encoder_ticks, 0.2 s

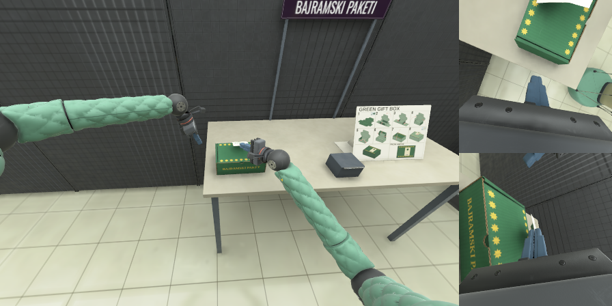R joints 19 27 -21 117 -142 42 97, 808 -119 154, 79 57 -20, 24 0 97, 0. L joints 93 38 -100 95 100 -63 -26, 847 91 162, 6 -33 -94, -98 -18 0, 0. Torso joints 652. Base. Camera 149 -6 643, 78 -6 -63, -7 -100 0
2260,2353,1809,3383,433,2527,3149,0,3107,2484,907,3125,3187,1330,1750,0,652,0,0,2048

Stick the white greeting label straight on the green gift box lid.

2265,2350,1808,3374,451,2596,3184,0,3096,2431,910,3084,3194,1329,1727,0,652,0,0,2047
